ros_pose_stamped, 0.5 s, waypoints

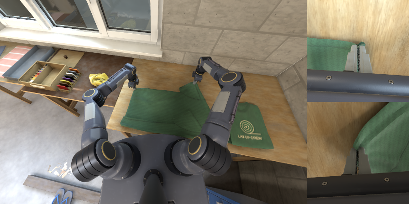R 635 -382 824, 0 0 -100, -97 23 0, 2. L 623 134 789, 0 0 -100, 97 -23 0, 2. Base. Head -2 61. Camera 40 -4 1583, 48 -2 -88, -4 -100 0
right_pose: {position: {x: 0.6354, y: -0.3815, z: 0.8238}, orientation: {x: -0.619, y: 0.785, z: 0.000, w: 0.000}}
right_gripper: {position: 0.0024}
left_pose: {position: {x: 0.6233, y: 0.1344, z: 0.7888}, orientation: {x: 0.783, y: 0.622, z: 0.002, w: 0.001}}
left_gripper: {position: 0.0024}
base: {forward: 0.0000, left: 0.0000, turn_left: 0.000}
head: {pan: -0.042, tilt: 1.064}

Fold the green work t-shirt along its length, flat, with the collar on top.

right_pose: {position: {x: 0.5905, y: -0.3697, z: 0.8838}, orientation: {x: -0.620, y: 0.785, z: -0.009, w: 0.005}}
right_gripper: {position: 0.0000}
left_pose: {position: {x: 0.6081, y: 0.1387, z: 0.8081}, orientation: {x: 0.783, y: 0.622, z: 0.013, w: 0.014}}
left_gripper: {position: 0.0000}
base: {forward: -0.0001, left: -0.0001, turn_left: 0.000}
head: {pan: -0.044, tilt: 1.063}
